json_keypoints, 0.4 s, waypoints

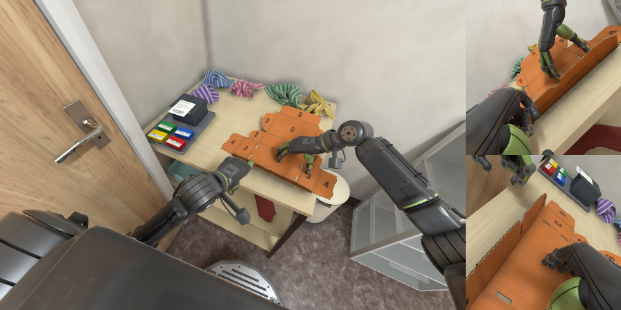R 516 -46 816, 0 1 -100, 17 99 1, 90, tips 18 -6 125, 21 99 126, 5 100 125, -12 101 121, -28 99 105. L 377 103 838, 32 -3 -95, -90 30 -31, 29, tips 16 -17 107, 16 -77 108, 6 -44 74, -10 -40 66, -21 -39 59. Base. Camera 89 27 1335, 59 22 -78, 35 -94 0
{"right": {"points": [515.6, -47.9, 936.0, 506.7, -100.5, 815.2, 525.1, 8.0, 816.7], "thumb": [17.7, -5.5, 124.7], "index": [20.9, 98.6, 125.8], "middle": [5.4, 100.5, 124.6], "ring": [-12.4, 101.3, 121.5], "little": [-27.6, 99.2, 105.0]}, "left": {"points": [339.6, 106.4, 952.2, 355.6, 110.1, 830.8, 399.4, 95.7, 845.9], "thumb": [15.6, -16.9, 106.6], "index": [16.0, -77.1, 107.7], "middle": [6.0, -43.7, 74.2], "ring": [-9.9, -40.2, 66.4], "little": [-21.3, -39.1, 59.4]}, "base": [0.0, 0.0, 0.000]}

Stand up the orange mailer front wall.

{"right": {"points": [516.6, -49.4, 924.1, 506.3, -104.0, 804.1, 525.1, 5.3, 804.0], "thumb": [14.7, -5.5, 124.7], "index": [20.9, 99.6, 125.8], "middle": [4.4, 101.1, 125.6], "ring": [-12.5, 101.5, 121.3], "little": [-27.4, 100.8, 104.1]}, "left": {"points": [342.7, 115.2, 955.5, 347.1, 120.7, 833.2, 388.8, 98.0, 843.4], "thumb": [15.5, -16.8, 106.6], "index": [16.5, -76.7, 107.1], "middle": [6.0, -43.7, 74.3], "ring": [-9.9, -40.2, 66.5], "little": [-20.6, -38.7, 59.5]}, "base": [0.1, 0.0, 0.000]}
